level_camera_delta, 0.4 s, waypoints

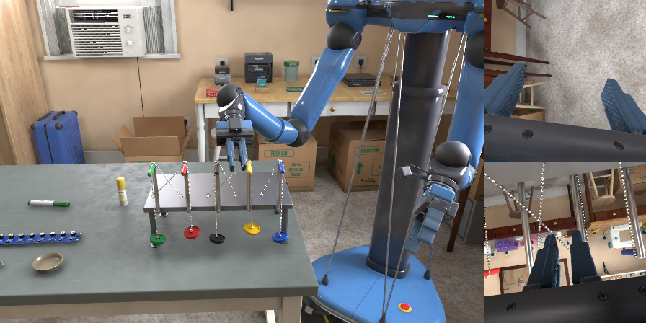R -13 400 897, 10 56 -82, 99 1 13, 18. L 378 499 702, -48 64 -59, 12 72 68, 94. Camera 636, 0 40 92, 100 0 0

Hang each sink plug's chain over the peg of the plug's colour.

R493472544500504499512 L500500500
